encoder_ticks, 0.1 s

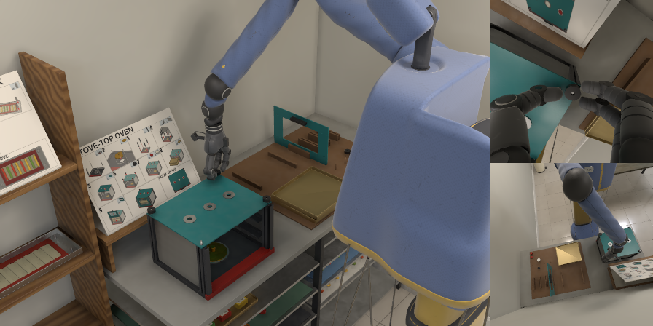R joints 114 2 -146 95 -34 19 -113, 782 3 225, 0 0 -100, 41 -91 0, 28, tips 0 -26 159, 15 25 161, -15 24 160. Torso joints 901. Base. Camera -582 1253 1440, 59 -60 -54, -72 -69 -2
3342,2068,383,3133,1666,2266,765,28,0,-26,159,15,25,161,-15,24,160,901,0,0,2048

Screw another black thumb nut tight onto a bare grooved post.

3329,2087,410,3133,1634,2251,574,28,0,-26,159,15,24,161,-15,24,160,901,0,0,2048
